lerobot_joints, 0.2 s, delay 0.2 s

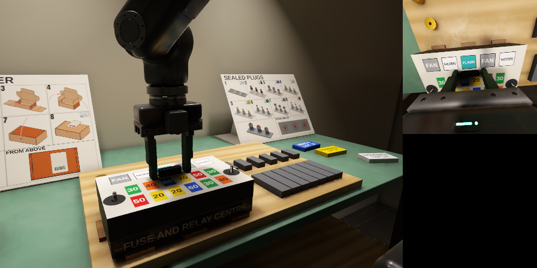R joints -41 40 94 0 46 43, 454 254 98, 0 0 -100, -3 -100 0, 54. Torso joints 466. Camera 71 415 270, 83 -50 -25, -51 -86 0
{"j1.pos": -40.8, "j2.pos": 40.0, "j3.pos": 93.9, "j4.pos": -0.2, "j5.pos": 46.2, "j6.pos": 42.6, "grip.pos": 49, "t1.pos": 465.7}

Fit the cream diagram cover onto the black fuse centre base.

{"j1.pos": -40.8, "j2.pos": 38.4, "j3.pos": 92.3, "j4.pos": -0.2, "j5.pos": 49.5, "j6.pos": 39.8, "grip.pos": 49, "t1.pos": 465.7}
